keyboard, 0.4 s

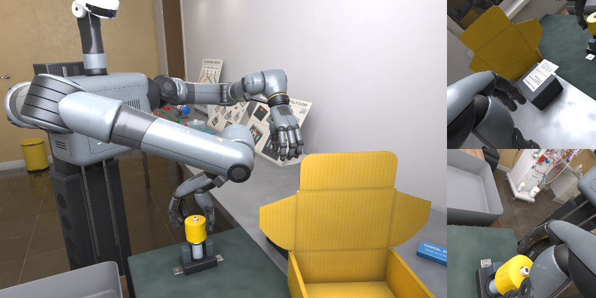R -84 384 642, 0 100 1, -94 0 34, 59, tips 16 9 124, 27 84 124, 6 84 125, -16 84 121. L 159 295 885, 0 100 0, -23 -1 97, 60, tips 16 -8 124, 27 -85 125, 6 -85 124, -16 -85 121. Base. Camera 496, -1 30 95, 100 4 0

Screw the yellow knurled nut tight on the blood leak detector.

R> d1 r1 s1 q47 x1 L> x1
